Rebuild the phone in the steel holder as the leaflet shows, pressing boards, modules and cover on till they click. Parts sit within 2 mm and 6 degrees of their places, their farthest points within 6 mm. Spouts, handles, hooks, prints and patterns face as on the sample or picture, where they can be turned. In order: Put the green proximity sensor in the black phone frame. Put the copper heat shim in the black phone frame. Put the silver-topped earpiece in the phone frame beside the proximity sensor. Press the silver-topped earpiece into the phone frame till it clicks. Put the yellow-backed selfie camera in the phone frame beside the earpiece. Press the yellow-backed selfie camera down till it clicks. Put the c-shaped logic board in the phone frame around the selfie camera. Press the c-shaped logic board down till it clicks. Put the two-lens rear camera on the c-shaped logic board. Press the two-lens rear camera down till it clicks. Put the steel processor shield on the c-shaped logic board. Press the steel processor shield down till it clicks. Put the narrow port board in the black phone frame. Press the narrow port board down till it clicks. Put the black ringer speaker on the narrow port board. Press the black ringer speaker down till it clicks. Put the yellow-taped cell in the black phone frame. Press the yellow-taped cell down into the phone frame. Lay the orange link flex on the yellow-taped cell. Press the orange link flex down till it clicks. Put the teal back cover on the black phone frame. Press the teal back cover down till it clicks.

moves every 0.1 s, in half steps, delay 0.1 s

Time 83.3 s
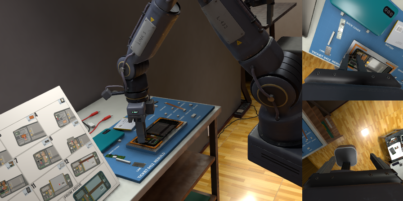C523 R591577578500600500583500556110e653501534 L479630481500600500526500597023e516510449

L536502502500556500500
L525504499500536500500
L513504499499518498500
hold
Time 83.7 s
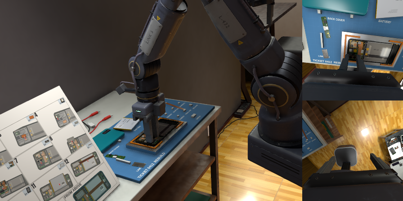C523 R591577578500600500583500556110e653501534 L484631481500600500554500584023e517509448

hold
hold
L502498499501500502500
hold
hold
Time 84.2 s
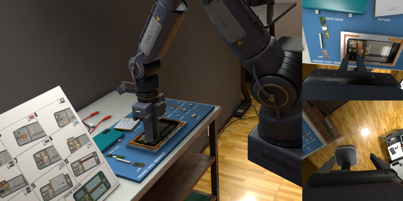C523 R591577578500600500583500556110e653501534 L484631482500600500554500584023e517509448

L502502499
L502504499
L502504499
L501504497
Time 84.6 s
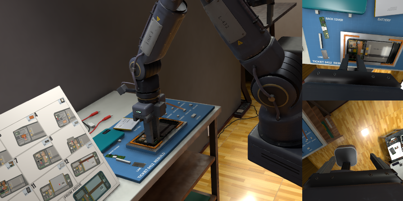C523 R591577578500600500583500556110e653501534 L484632482500600500554500584023e517509448

hold
hold
hold
L502498499502500499503
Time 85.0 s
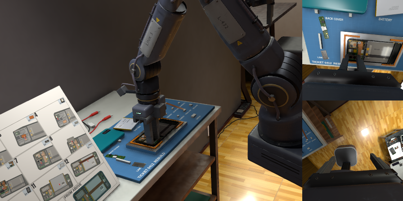C523 R591577578500600500583500556110e653501534 L484632481500600500554500584023e516510449

hold
L502494499
L502490499
L503490501
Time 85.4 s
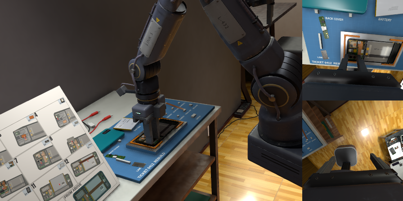C523 R591577578500600500583500556110e653501534 L484631481500600501554499584026e517509448

hold
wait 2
L502498499500500500474
hold
hold
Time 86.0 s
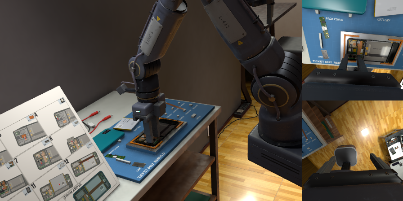C523 R591577578500600500583500556110e653501534 L484631482500600500554499584020e517509448

hold
hold
hold
L502504499
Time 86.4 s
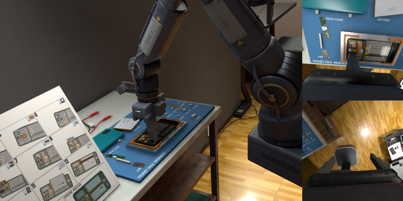C523 R591577578500600500583500556110e653501534 L484631482500600500554499584000e517509448

L502512499
L502520499
L502526499
L503530498
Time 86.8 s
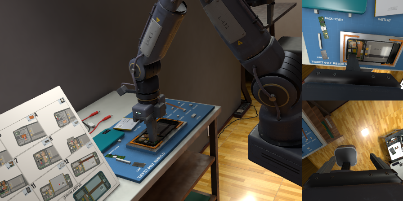C523 R591576578500600500583500556110e653501534 L484632482500600501554500584000e516510449

hold
hold
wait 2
L502506496
L502486496
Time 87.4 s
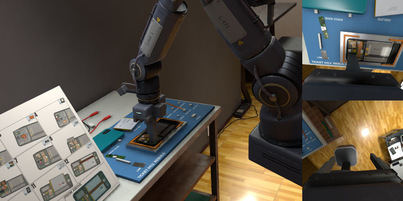C523 R591577578500600500583500556110e653501535 L484632482499600501554500584000e516510448

L503482498
hold
L502494499
hold
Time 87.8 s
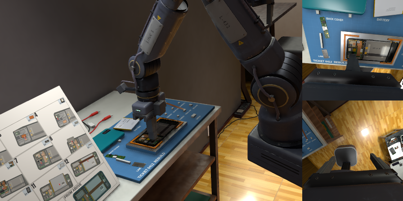C523 R591577578500600500583500556110e653501534 L485630482500600500554500584000e518509447

L499498498500500500526
L495498489500498500500
L489498474500496500500
L478500448501490502500
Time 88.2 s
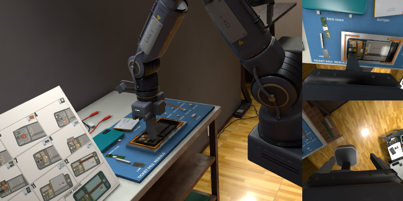C523 R591577578500600500583500556110e653501534 L484630480500600500553499585012e518509446

L468502428499484503500
L463512415498482501500
L463522420500484500500
L473526439500488500500
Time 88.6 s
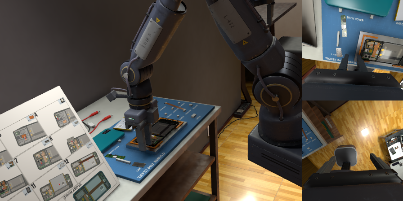C523 R591577578500600500583500556110e653501534 L477631465500600500544500590026e516510442

L483520461500492500500
L493510481
hold
hold
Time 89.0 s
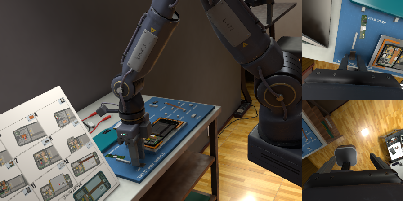C523 R591577578500600500583500556110e653501534 L473635459500600500539500592026e514512441

hold
L502498499
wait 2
L502506499
L502514499498498501500
L502516499
L500510500
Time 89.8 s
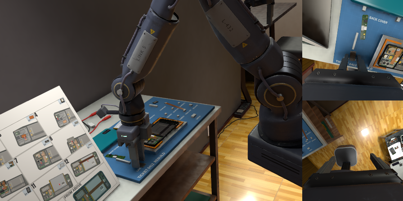C523 R591577578500600500583500556110e653501534 L473637458500600500539501592026e513513442

hold
hold
hold
L502504499500500500497
hold
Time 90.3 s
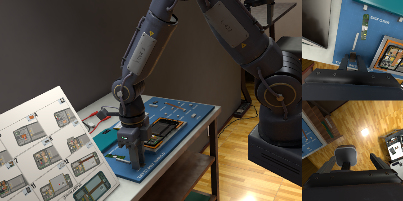C523 R591577578500600500583500556110e653501534 L473637458500600500539500592026e512513442

hold
L502504499500500500497
hold
L502504499500500500497
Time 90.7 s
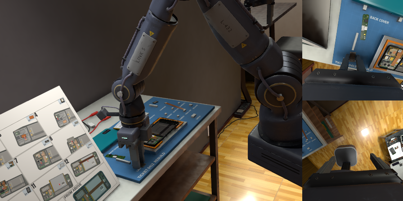C523 R591577578500600500583500556110e653501534 L473637459500600500539500592020e512513442

hold
L502504499500500500497
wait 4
L502494499
L502484503500494500500
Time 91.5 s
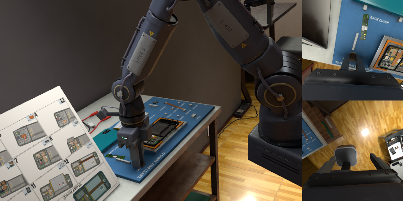C523 R591577578500600500583500556110e653501534 L473637459500600500539500592018e512513442

L502468515501480502500
L505458527501462502500
L507466542500442500500
L507480554500428500500e507494524
